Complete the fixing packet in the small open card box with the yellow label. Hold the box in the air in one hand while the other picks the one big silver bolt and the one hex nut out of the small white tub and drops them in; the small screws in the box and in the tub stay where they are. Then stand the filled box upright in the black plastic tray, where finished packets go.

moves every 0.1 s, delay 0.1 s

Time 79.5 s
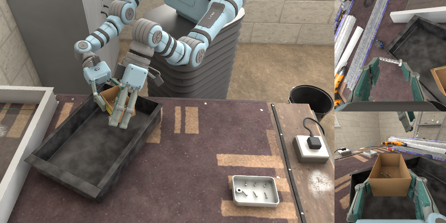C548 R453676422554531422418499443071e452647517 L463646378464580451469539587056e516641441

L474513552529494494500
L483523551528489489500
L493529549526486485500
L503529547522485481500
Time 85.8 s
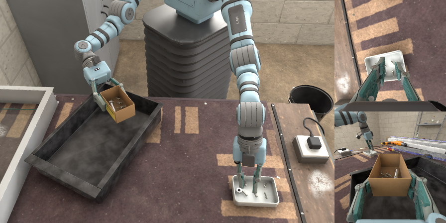C548 R453676422554531422418499443071e452647517 L557691351512595471405519525025e559640427

L500516501
L500515501
L500514501
L500510500500501500500
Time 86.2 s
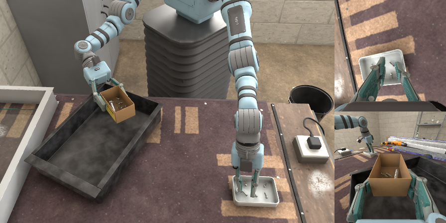C548 R453676422554531422418499443071e452647517 L557698351512595471405519525025e558641428

hold
hold
hold
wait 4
L502500501500499500500
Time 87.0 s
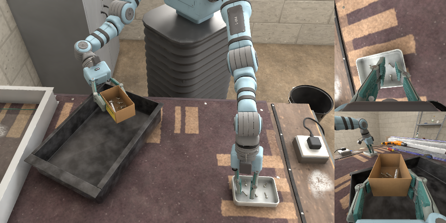C548 R453676422554531422418499443071e452647517 L557700351512595471405519526025e557641428

L503501504
L505501508
L506501511
L508501507
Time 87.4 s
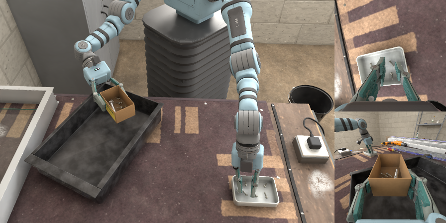C548 R453676422554531422418499443071e452647517 L559700353512595471405520525025e560644429

L509501501
L510501497
L509500495501500500500
L506499497
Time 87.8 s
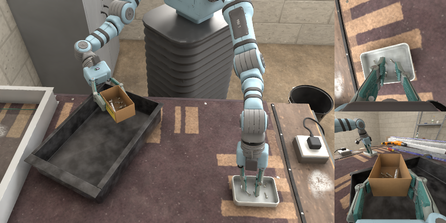C548 R453676422554531422418499443071e452647517 L562700354512595471405519525025e564646430

L502496499
L496492502502498503500
L491490505504496506500
L488489506505496507500
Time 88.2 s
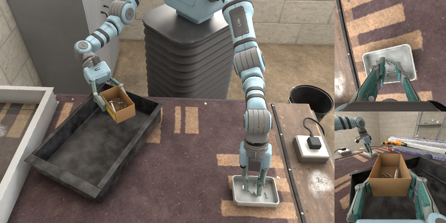C548 R453676422554531422418499443071e452647517 L562698353509596474404515524025e563643429

L489490505504496506500
L493494504503498504500
L498497502
hold
